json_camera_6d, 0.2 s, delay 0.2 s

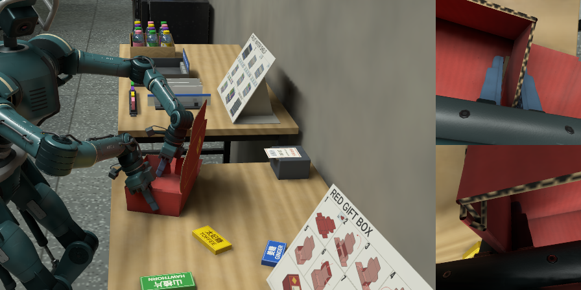R -187 179 1726, 43 86 28, 17 -39 91, 8. L -196 91 1955, -39 83 40, 10 -39 92, 14. Base. Camera 1682, 4 -91 -41
{"right": {"position": [-0.187, 0.179, 1.726], "rotation": [-0.886, 0.343, 0.313, 0.170, -0.387, 0.906], "gripper": 0.008}, "left": {"position": [-0.196, 0.091, 1.955], "rotation": [-0.916, -0.397, -0.064, 0.104, -0.389, 0.915], "gripper": 0.014}, "base": [0.000, 0.000, 0.000]}

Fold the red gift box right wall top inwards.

{"right": {"position": [-0.187, 0.184, 1.724], "rotation": [-0.892, 0.356, 0.280, 0.173, -0.303, 0.937], "gripper": 0.023}, "left": {"position": [-0.197, 0.093, 1.956], "rotation": [-0.913, -0.402, -0.066, 0.105, -0.389, 0.915], "gripper": 0.014}, "base": [0.000, 0.000, 0.000]}
